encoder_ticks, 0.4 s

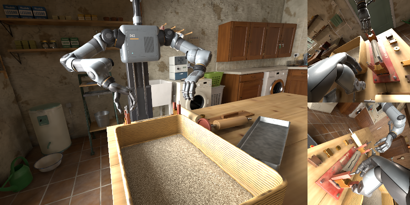R joints 8 62 -27 117 80 -53 -67, 485 -212 950, 32 1 -95, -2 100 0, 34, tips 17 22 124, 26 72 125, 6 72 125, -15 72 121. L joints 29 53 -43 110 71 -56 -20, 531 123 978, -1 0 -100, -41 91 0, 32, tips 17 -23 124, 26 -71 125, 6 -71 125, -15 -72 121. Torso joints 797. Base. Camera 1149 -296 1163, -91 31 -28, 34 94 -6
2134,2749,1735,3384,2963,1448,1284,34,17,22,124,26,72,125,6,72,125,-15,72,121,2378,2655,1560,3301,2852,1408,1822,32,17,-23,124,26,-71,125,6,-71,125,-15,-72,121,797,0,0,2048

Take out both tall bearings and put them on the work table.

2133,2722,1708,3345,2947,1467,1254,34,17,22,124,26,72,125,6,72,125,-15,72,121,2425,2592,1501,3274,2952,1351,1590,32,16,-22,124,25,-71,125,6,-71,125,-15,-72,121,797,0,0,2048
